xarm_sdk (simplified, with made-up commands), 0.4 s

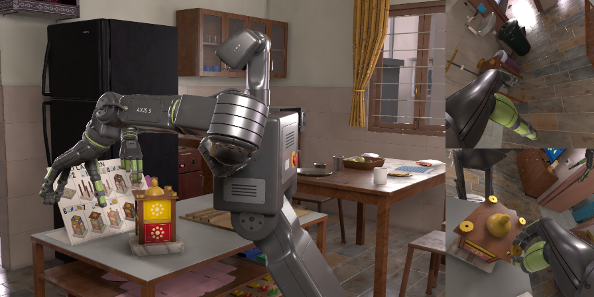R 532 -282 239, -1 0 -100, -55 83 1, 16, tips 15 30 125, 24 62 126, 6 61 126, -10 42 56, -22 41 51. L 314 399 326, 1 0 -100, -100 0 -1, 96, tips 15 12 123, 21 -106 124, 4 -106 125, -13 -107 122, -28 -104 102. Base. Camera -313 1326 574, 31 -94 -12, -95 -31 1
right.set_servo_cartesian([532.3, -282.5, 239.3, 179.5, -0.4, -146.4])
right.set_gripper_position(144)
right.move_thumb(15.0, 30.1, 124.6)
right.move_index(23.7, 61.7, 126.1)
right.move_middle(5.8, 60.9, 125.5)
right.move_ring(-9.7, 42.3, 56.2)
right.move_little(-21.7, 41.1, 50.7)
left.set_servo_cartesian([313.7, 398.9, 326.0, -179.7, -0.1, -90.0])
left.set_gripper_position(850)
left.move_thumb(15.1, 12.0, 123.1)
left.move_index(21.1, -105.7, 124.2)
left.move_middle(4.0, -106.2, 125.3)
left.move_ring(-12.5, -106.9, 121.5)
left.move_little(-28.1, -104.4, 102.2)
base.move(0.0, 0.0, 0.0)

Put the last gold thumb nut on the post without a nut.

right.set_servo_cartesian([530.4, -282.7, 239.3, 179.6, -0.4, -146.4])
right.set_gripper_position(11)
right.move_thumb(16.0, 43.0, 121.6)
right.move_index(22.3, 54.1, 123.9)
right.move_middle(6.5, 54.7, 123.1)
right.move_ring(-9.8, 42.5, 56.1)
right.move_little(-21.4, 41.1, 50.6)
left.set_servo_cartesian([314.0, 399.2, 325.8, -179.7, -0.1, -90.0])
base.move(0.1, 0.2, 0.0)
